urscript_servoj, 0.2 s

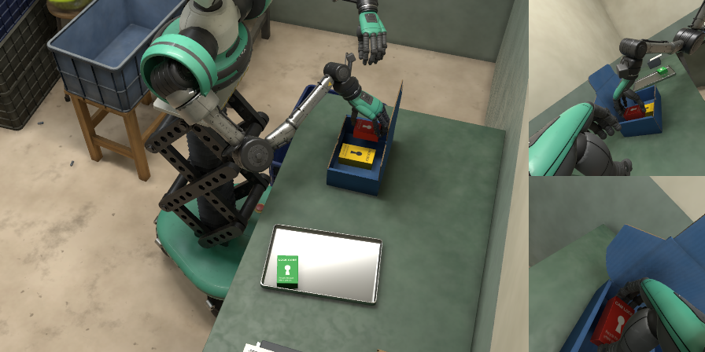R joints 46 6 -59 97 9 -93 55, 476 80 935, 0 -1 -100, 100 9 0, 70, tips 16 5 125, 21 90 126, 4 90 125, -12 90 122, -27 85 110. L joints -22 69 23 114 125 -57 -56, 395 271 1016, 10 -43 -90, -50 76 -42, 45, tips 15 -17 124, 21 -77 125, 4 -77 125, -12 -77 121, -28 -79 109. Torso joints 311. Base. Camera 776 -1335 2409, -27 58 -77, 92 39 -3
servoj([0.8008, 0.0966, -1.0233, 1.6960, 0.1608, -1.6194, 0.9550]) # right
rq_move(68) # right
set_thumb([0.016, 0.005, 0.125]) # right
set_index([0.021, 0.090, 0.126]) # right
set_middle([0.004, 0.090, 0.125]) # right
set_ring([-0.012, 0.090, 0.122]) # right
set_little([-0.027, 0.085, 0.110]) # right
servoj([-0.3907, 1.2051, 0.3936, 1.9902, 2.1747, -0.9905, -0.9850]) # left
rq_move(135) # left
set_thumb([0.015, -0.017, 0.124]) # left
set_index([0.021, -0.077, 0.125]) # left
set_middle([0.004, -0.077, 0.125]) # left
set_ring([-0.012, -0.077, 0.121]) # left
set_little([-0.028, -0.079, 0.109]) # left
set_torso([0.311])
set_base([0.000, 0.000, 0.0000])

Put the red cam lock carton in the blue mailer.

servoj([0.7680, 0.1055, -1.0429, 1.6670, 0.1347, -1.5624, 0.9678]) # right
rq_move(108) # right
set_thumb([0.016, 0.017, 0.125]) # right
set_index([0.021, 0.084, 0.126]) # right
set_middle([0.004, 0.087, 0.125]) # right
set_ring([-0.013, 0.089, 0.122]) # right
set_little([-0.027, 0.088, 0.109]) # right
servoj([-0.3915, 1.2046, 0.3946, 1.9907, 2.1744, -0.9909, -0.9849]) # left
rq_move(136) # left
set_index([0.021, -0.076, 0.125]) # left
set_ring([-0.012, -0.078, 0.121]) # left
set_base([0.000, 0.000, 0.0001])
